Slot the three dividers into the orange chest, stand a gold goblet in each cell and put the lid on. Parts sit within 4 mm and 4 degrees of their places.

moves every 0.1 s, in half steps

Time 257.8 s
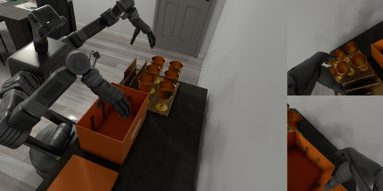C542 R482633372500600500598500482096t515488623i521606624m504606625r487607622l472604602e405629338 L508622487500600500402500518096t515512623i521394624m504394625r487393622l472396602e454613553

R498498501 L498498501
hold
Li501500500r500511501l500502501
Li502500500m501500500r500542494l502524507
Li502500500m502500500r502563467l506554496
Lr503550448l507560468
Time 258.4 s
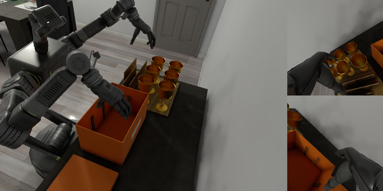C542 R482633371500600500598500482096t515488623i521606624m504606625r487607622l472604602e405629338 L508622487500600500402500518096t515512623i523395624m505394625r488439612l474425609e454613553

Ll505537455
Ll501510466
Ll500500486
Lr500499495l500499494
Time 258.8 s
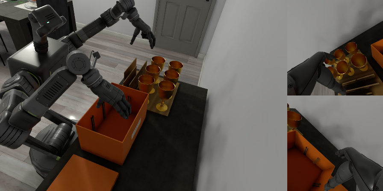C542 R482633371500600500598500482096t515488623i521606624m504606625r487607622l472604602e405629338 L508622487500600500402500518096t515512623i523394624m506394625r490461570l478462563e454613553

hold
Ri501500500r500489501l500498501 Lr500500498
Ri502500500m501500500r500458494l502476507 Lr500500499
Ri502500500m502500500r502437467l506446496
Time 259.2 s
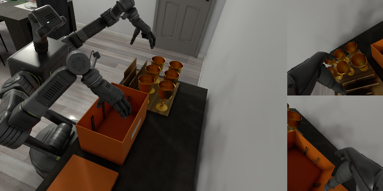C542 R482633371500600500598500482096t515488623i522605624m504606625r487589622l472597606e405629338 L508622487500600500402500518096t515512623i523394624m506394625r490460567l479461560e454613553

Rm502500500r503451448l507440468
Rl505463455
Rl501490466
Rl500500486
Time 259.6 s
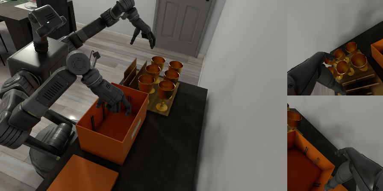C542 R482633371500600500598500482096t515488623i523606624m506606625r490540571l479538566e405629338 L508622487500600500402500518096t515512623i523394624m506394625r490460566l479461560e454613553

Rr500500495l500501494
hold
L499500503
R499500503e497494499 Le499496503
